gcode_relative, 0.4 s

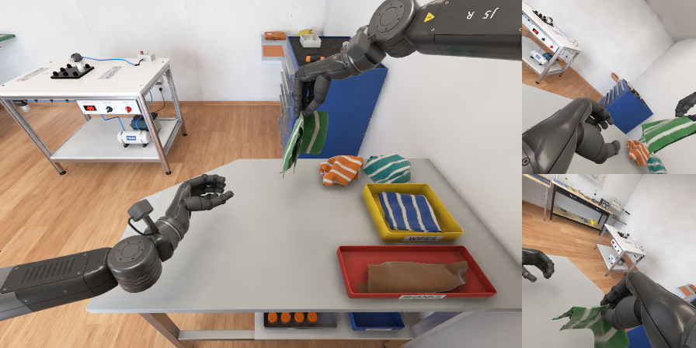R 578 -90 321, -2 19 -98, 64 76 14, 0, tips 15 38 124, 22 50 126, 4 49 127, -13 47 121, -27 49 110. L 467 87 190, 47 -87 -14, -88 -48 1, 30, tips 15 -25 124, 21 -70 125, 4 -69 125, -12 -69 122, -28 -71 109. Base. Head 0 40. Camera 103 1 574, 73 0 -68, 0 -100 0

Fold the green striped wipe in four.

T1 G91 G1 X0.1 Y-0.4 Z-0.1
T2 G91 G1 X-1.5 Y-44.6 Z3.5 A0.6 B0.2 C7.4 S14.4
T2 M100 (thumb) 0.5 -4.4 -1.4
T2 M100 (index) 0.0 3.4 -0.5
T2 M100 (middle) 0.0 2.2 -0.3
